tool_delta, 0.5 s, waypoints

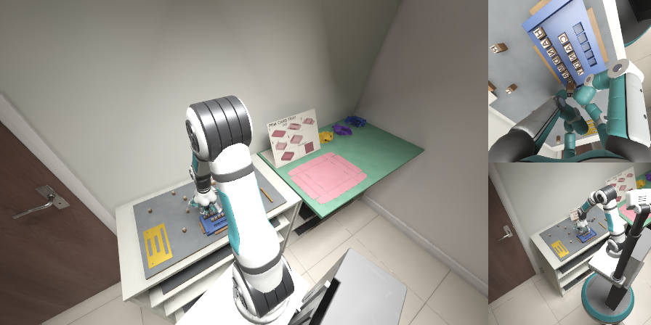R -172 752 493, -2 100 -1, -79 -2 -61, 29, tips 0 28 100, 25 -8 109, 8 9 146, -16 22 108, -10 -5 146. Base. Camera 854, 0 67 74, 100 0 0

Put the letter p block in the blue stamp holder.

R568431508500501445485i500501501m494494495r500500500l507504496 B500499500
